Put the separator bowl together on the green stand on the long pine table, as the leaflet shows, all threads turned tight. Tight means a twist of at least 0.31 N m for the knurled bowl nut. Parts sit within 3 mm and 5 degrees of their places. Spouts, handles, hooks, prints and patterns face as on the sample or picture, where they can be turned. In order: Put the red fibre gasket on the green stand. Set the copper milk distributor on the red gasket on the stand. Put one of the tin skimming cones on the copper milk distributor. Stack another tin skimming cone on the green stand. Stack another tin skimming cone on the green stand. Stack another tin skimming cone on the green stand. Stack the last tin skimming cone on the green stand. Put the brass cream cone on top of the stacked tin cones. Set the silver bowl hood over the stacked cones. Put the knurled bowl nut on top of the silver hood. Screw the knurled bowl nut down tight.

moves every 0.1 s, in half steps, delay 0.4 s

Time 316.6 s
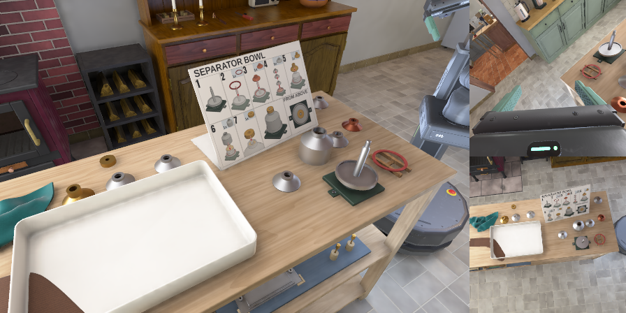C540 R659564460513555418406533507110e744512508

hold
R499504496
R494510492501502502500
R486522483
R480534475503504505500
R471548464504506507500
R463560456505508510500
R456568450507508510500
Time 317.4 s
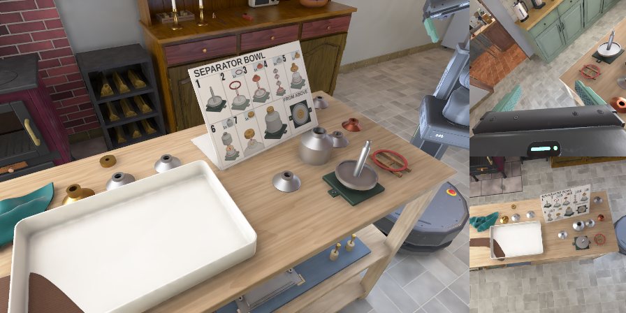C540 R657566458511556418405532508110e742512508

R453572447507508510500
R452574449507510510500
R454574449507510510500
R455570447507510510500
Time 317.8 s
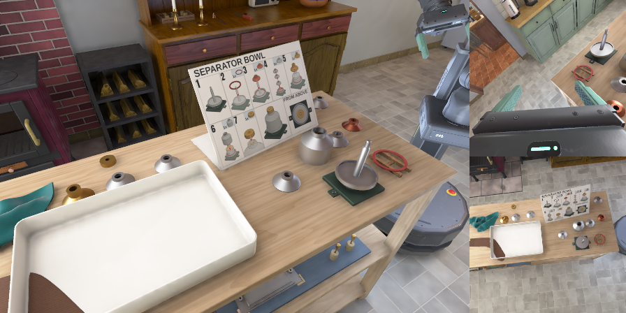C540 R649579449504560420404525514110e735512507

R454570449507510510500
R456570452507510510500
R456568452508510509500
R456566450508510509500
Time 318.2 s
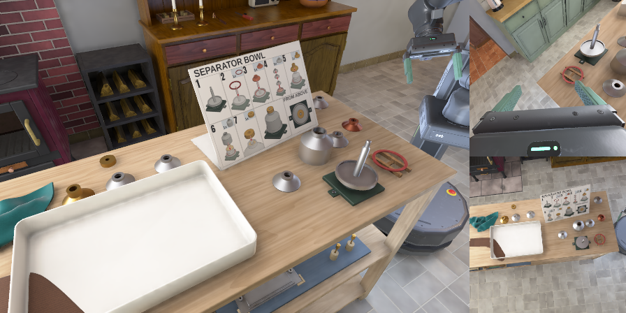C540 R638595437494564423404517522110e723513501

R458566450508510509500
R459566455508510509500
R462564458508508509500
R468558459506506508500
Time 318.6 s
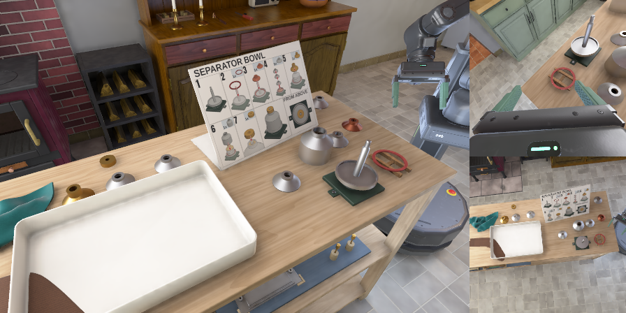C540 R628610426485568428405509529110e711517493

R475552466505506506500
R484542477
R492530485501502502500
R496520491
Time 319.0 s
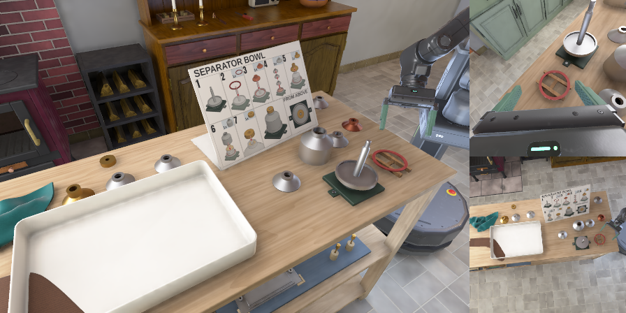C540 R620625416477571433406502535110e700523483

R500510494
R501504498
hold
hold
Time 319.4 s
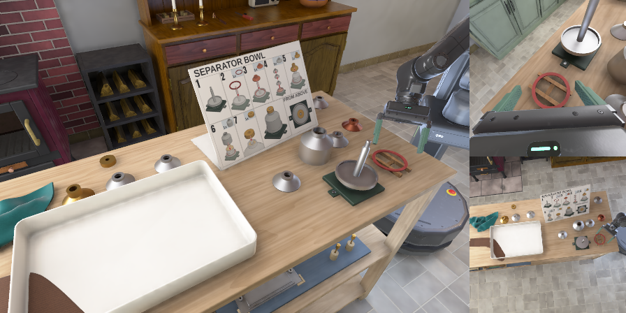C540 R617633412474571435407500537110e695526478

hold
hold
hold
R506496502
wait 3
R500504500
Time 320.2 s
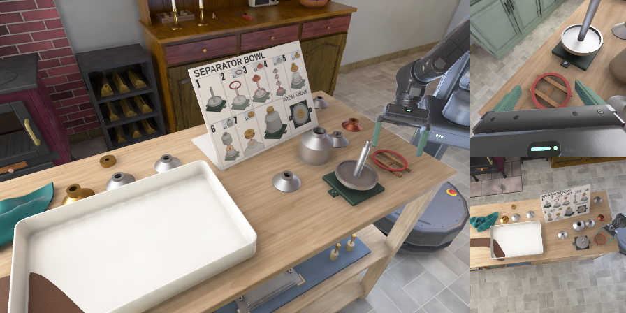C540 R616633412474571435407500537110e695527478

R496512499
R493520496
R493524494
R495524494
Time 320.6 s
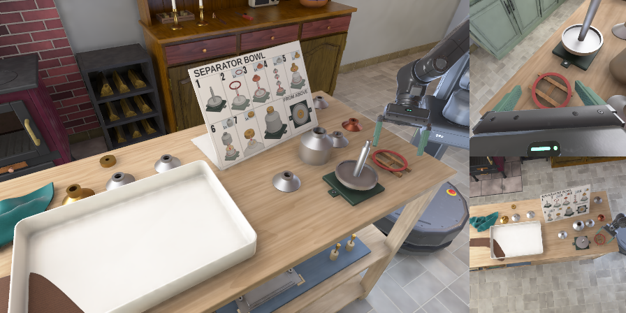C540 R617633412474571435407500537110e695527478

R497520495498500499483
R501512498
R502506501
hold
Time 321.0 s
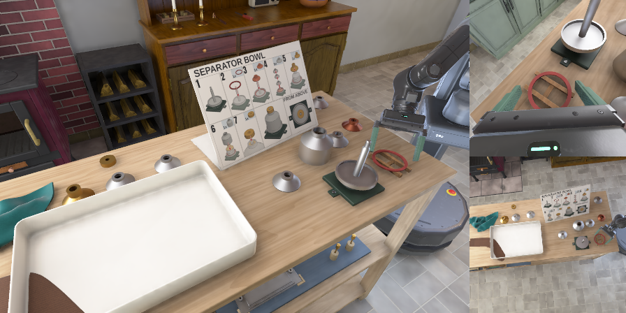C540 R615639410474572435407500537110e691530476

hold
hold
hold
R502496501500500500492
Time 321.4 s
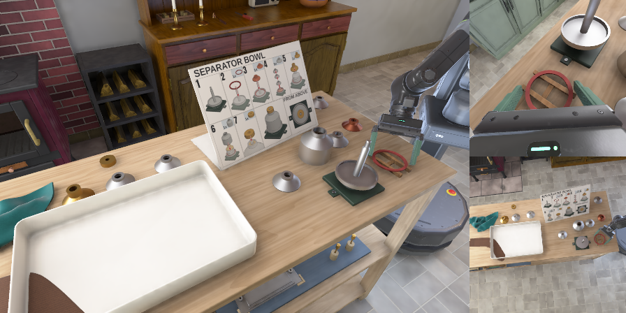C540 R615641410474571434407500537098e689531475

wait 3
R504490501
R502480501
R497462497500502500500
R492446493502504501500
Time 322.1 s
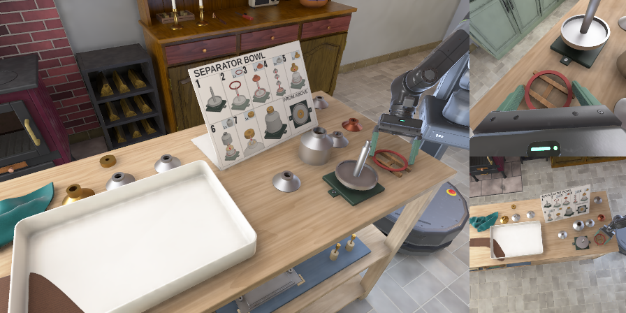C540 R614641410475571434407501537098e689531475

R483430487
R472418481499504502500
R465414477
R462412472499504502500
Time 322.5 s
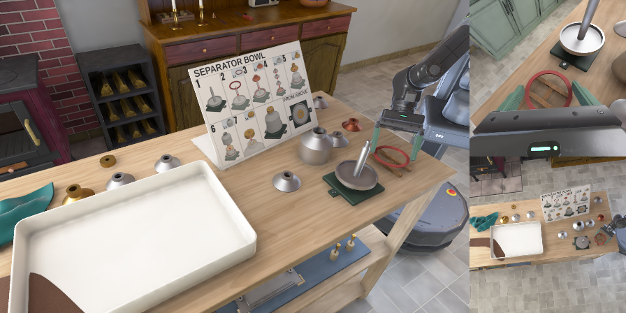C540 R613633409474572435408500538098e693528476

R458414471500504500500
R456418471500504500500
R451434467499504502500
R446450464498504501500
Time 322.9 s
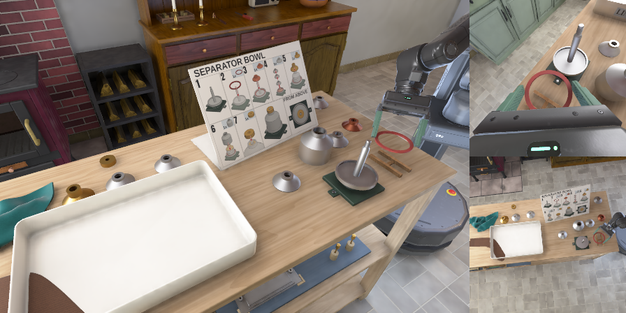C540 R606615404472571436408500540098e696527477

R441470460498506499500
R439486459
R446504464499504502500
R456516473
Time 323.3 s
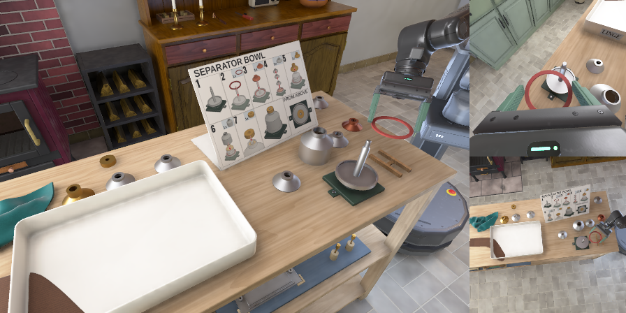C540 R594601397470571437410500543098e692530473

R474530482
R488544490
R497556497
R502564501
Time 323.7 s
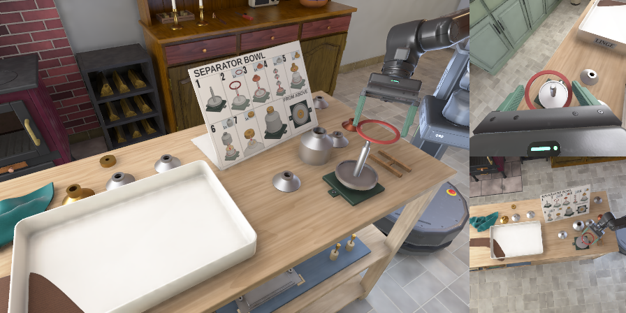C540 R582601389468571438411500546098e683539466

R504566501
R504562501
R504550501
R501534502
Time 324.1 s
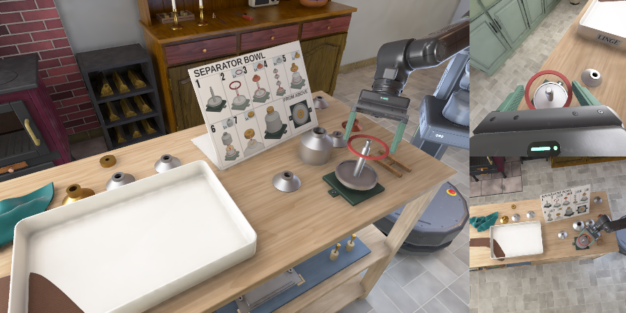C540 R580614387468571438411500546098e679543464

R501520502
R502510501
R504502501
hold
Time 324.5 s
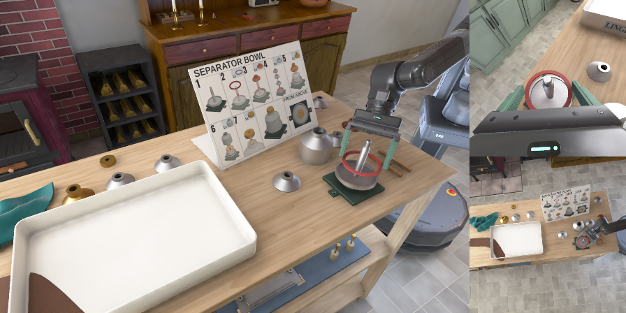C540 R580625387468571438411500546098e676546462

hold
hold
R501502502
R501506502
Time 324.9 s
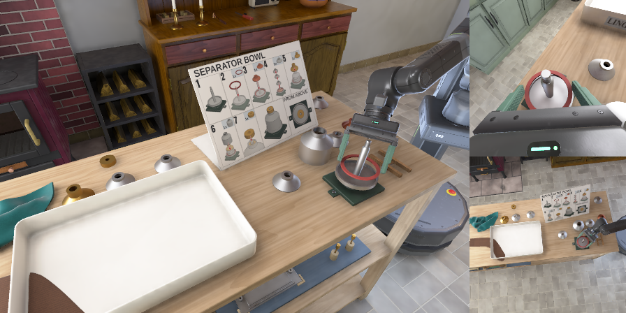C540 R580627387468571438411500546098e676547462

R501510502
R503512505
R503514505
R501510502500500500512
R502506501
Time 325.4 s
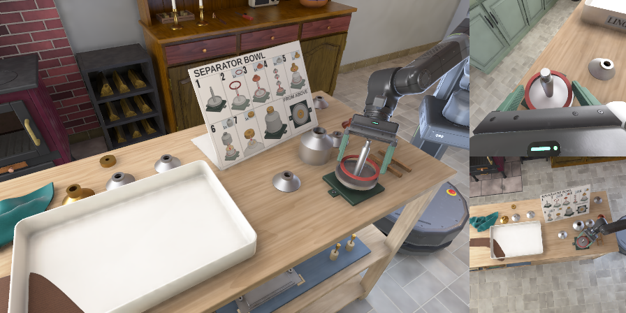C540 R580628388468571438411500546098e675547462

R502504501
hold
hold
hold
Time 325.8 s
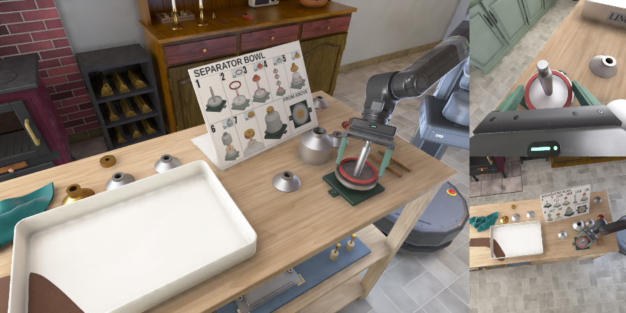C540 R580631388468571438411500546102e675548461

hold
hold
hold
hold
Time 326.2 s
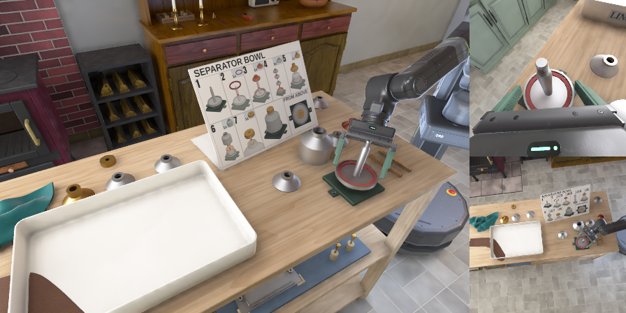C540 R580632388468571438411500546110e675548461

R507492506
R509486511
R513478520
R516472530
R523466544500502500500
R528466556500502500460
R531472567500502500460
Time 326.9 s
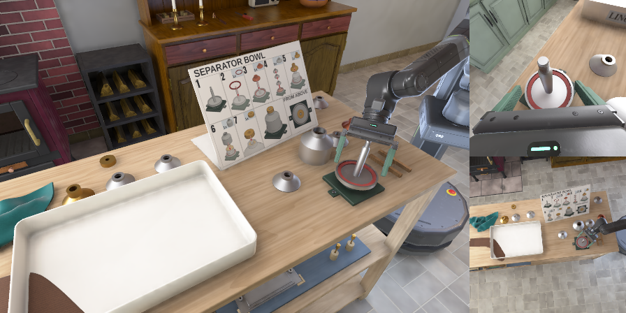C540 R581629390468571438411500546110e676546463

R532482578500504500460
R533492589502506501460
R533498593502508499481
R535502595501508498500
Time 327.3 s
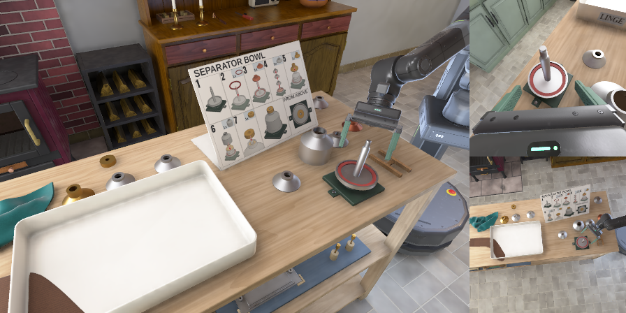C540 R586623402467571438412500547101e682537471

R534504597500510500500
R534502597502510501500
R537502596502510499500
R534502597502510499500
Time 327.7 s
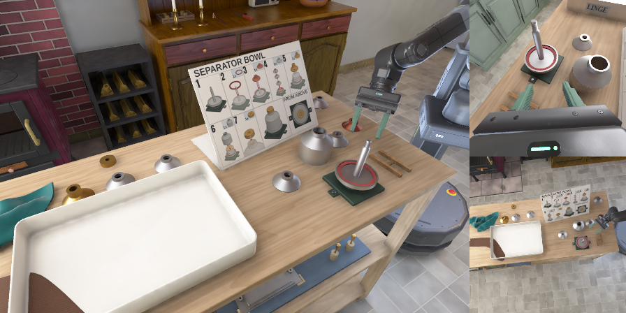C540 R593622422464571440415500552060e689529481

R534502597501510498500
R531504592501512498500
R530508584502512501500
R523514565502510501500
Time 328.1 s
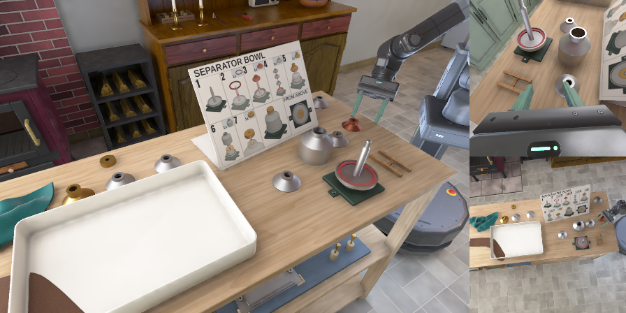C540 R602623446459572444419500559060e697522491

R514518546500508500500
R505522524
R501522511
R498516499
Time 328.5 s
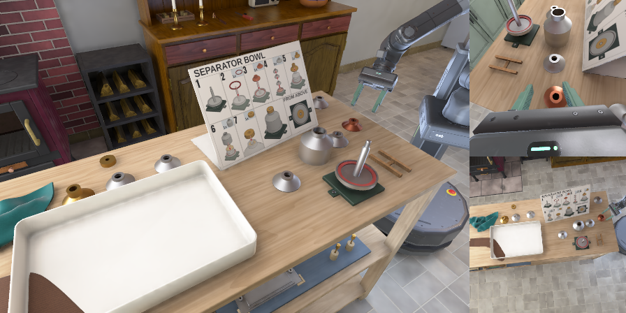C540 R607625462455572448424500565060e702519498

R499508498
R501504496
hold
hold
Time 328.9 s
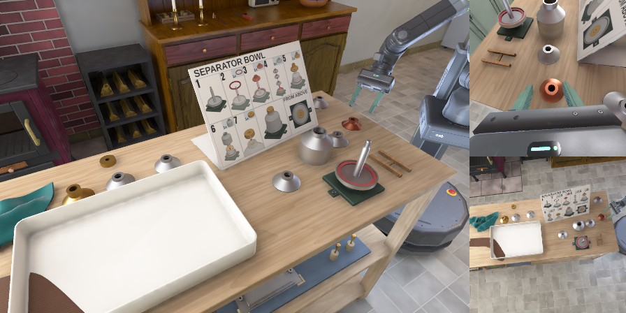C540 R607630465454572448425500567060e700520499

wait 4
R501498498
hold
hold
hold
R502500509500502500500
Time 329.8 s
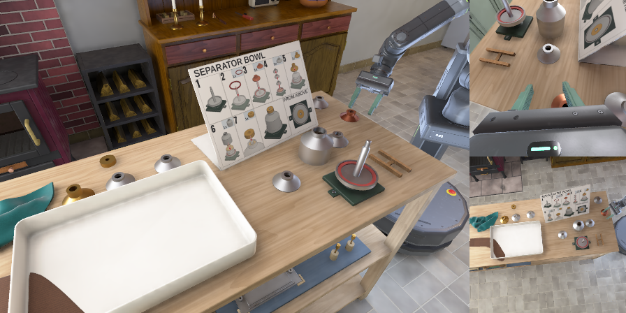C540 R607631465454572448425500566060e699520499

R501498519500504500500
R501496534500508500500
R501496546501510498500
R501498554502510499500
R500500556502512501500
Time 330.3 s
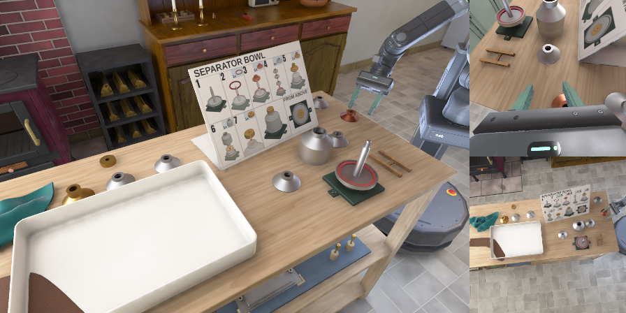C540 R606631466454572449426500567060e699520499

R500500552500510500500
R500500542500508500500
R501500525500506500500
R501500511
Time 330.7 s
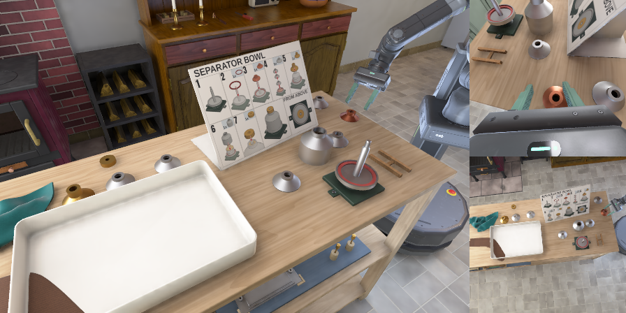C540 R606630476451573453431500572060e701520503

R501500504
R501500502
hold
hold
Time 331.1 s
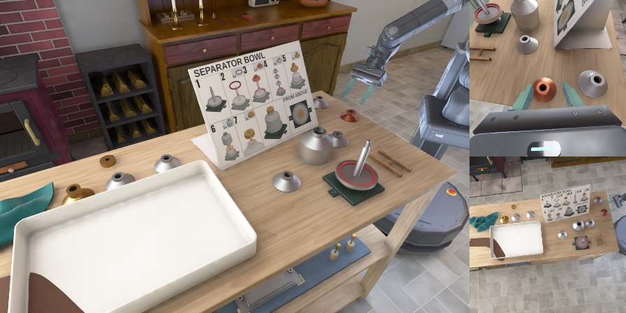C540 R606631484448573455435500576060e701519505

R502502494
R503506488
R503510482
R504512478
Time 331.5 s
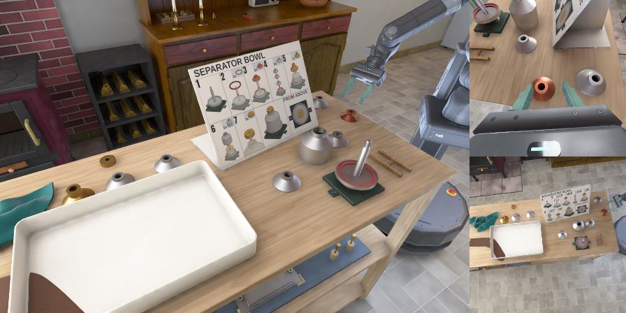C540 R606631484448573455435500576060e701519505

R504510480
R503506488
R502504494
hold
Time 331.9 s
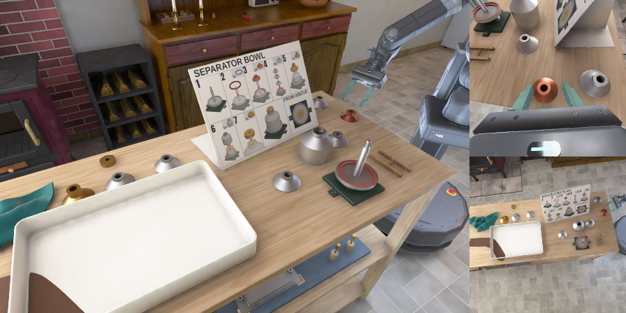C540 R606633481448573455435500576060e700520504

hold
hold
R501502496
R500506494
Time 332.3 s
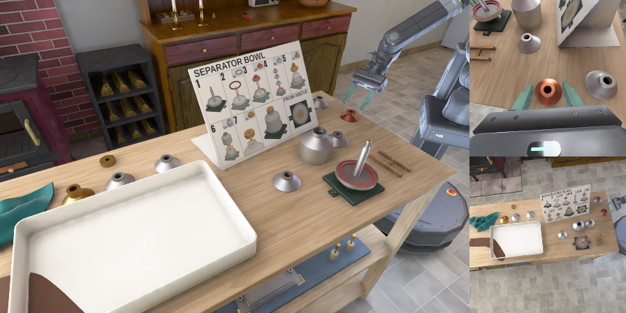C540 R606634479448573456435500576060e699520503

R496512491
R495516490
R494516492
R497512495502500501468
R501508498
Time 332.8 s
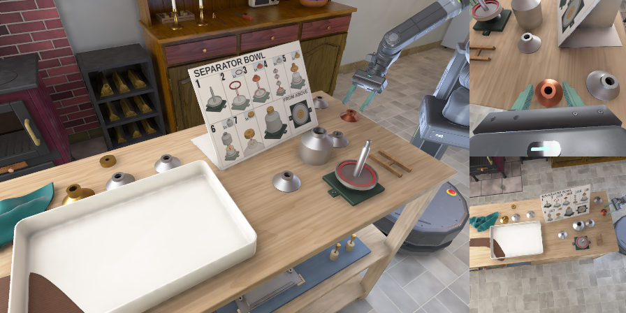C540 R606636478448573455435500576060e697521502

R502504501
hold
hold
hold
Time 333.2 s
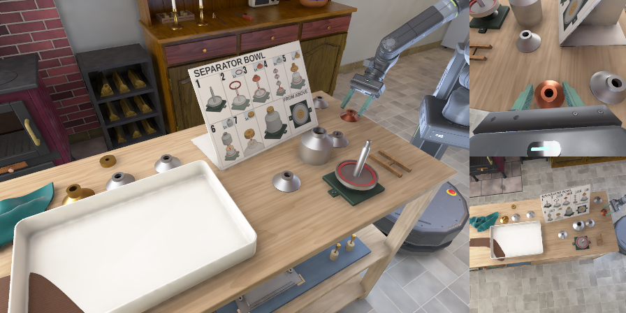C540 R605639477448573456435500576060e694522501

R502498499499500502494
hold
R502498501500500500500
hold
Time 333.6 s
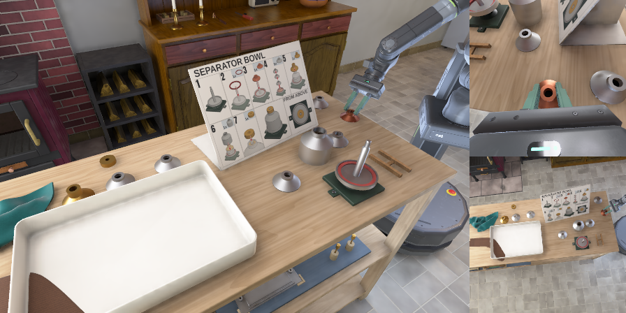C540 R605639477448573456435500576031e694523501

hold
R502492499
R501482498
R499468489500498500500
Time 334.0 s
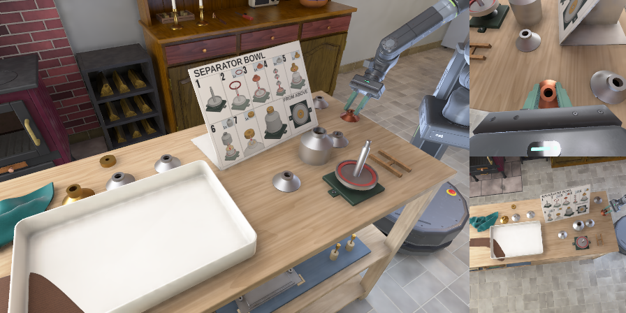C540 R605639477448573456435500576031e694523501

R496458478500496500500
R491450458499492502500
R486446442499488502500
R480448425500486500500
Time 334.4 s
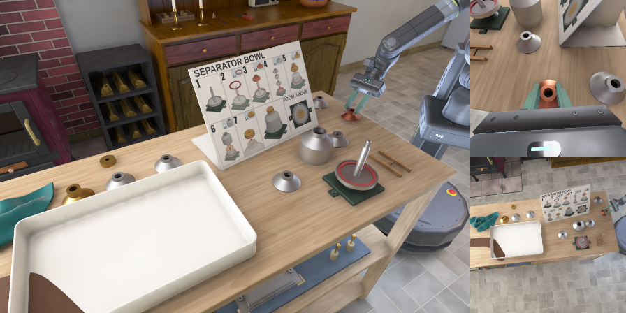C540 R604636476448573456435500576031e696521501

R478450417500486500500
R478452412500486500500
R478452410498484501500
R478452410498484501500
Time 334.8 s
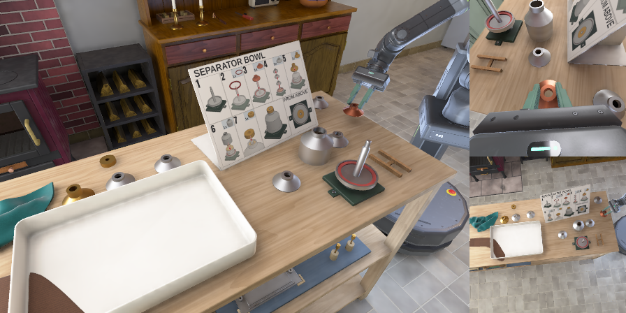C540 R601625464452573452429500570031e700520498

R478452412499486502500
R478452412500488500500
R478452412500488500500
R477452414499488502500
